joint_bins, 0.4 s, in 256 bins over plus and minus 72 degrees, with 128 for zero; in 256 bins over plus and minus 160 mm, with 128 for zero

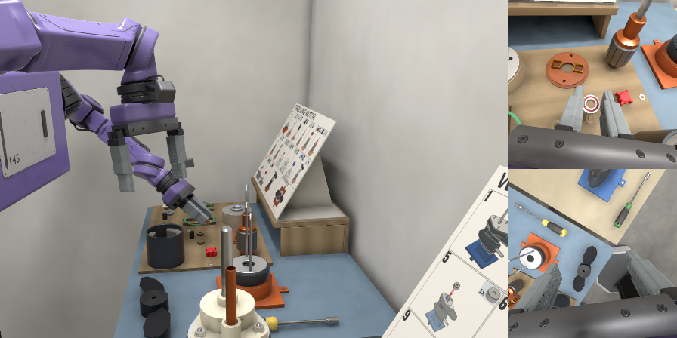R joints 124 46 77 122 -37 -112 -31, 413 -146 335, 13 -11 -98, -63 -77 0, 94. L joints 126 107 14 135 -4 40 52, 426 309 89, 75 -13 -65, -17 -98 0, 26. Torso joints 747. Base. Camera 598 -827 535, -3 97 -26, 100 3 0

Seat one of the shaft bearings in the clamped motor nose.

128 128 128 128 128 128 128 255 131 81 130 125 122 138 173 0 127 128 128 128
